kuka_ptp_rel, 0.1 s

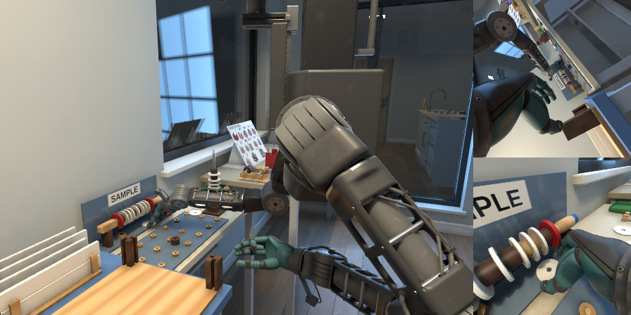R joints 7 14 -4 86 -23 -54 104, 620 -379 14, 62 16 -77, 25 -97 1, 36, tips 15 12 124, 15 81 125, 6 43 74, -10 40 66. L joints -44 35 -57 125 -126 -45 21, 188 42 129, 97 23 -2, -23 97 -1, 45, tips 15 -17 124, 24 -77 126, 7 -77 125, -10 -40 66. Torso joints 371. Base. Camera 90 781 557, 14 -97 -22, -99 -15 0

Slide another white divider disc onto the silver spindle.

R: GRIP(25.9)
R: SET_thumb({thumb_x 0.1, thumb_y 2.6, thumb_z -0.4})
R: SET_index({index_x 0.0, index_y -2.9, index_z -0.4})
L: GRIP(45.2)
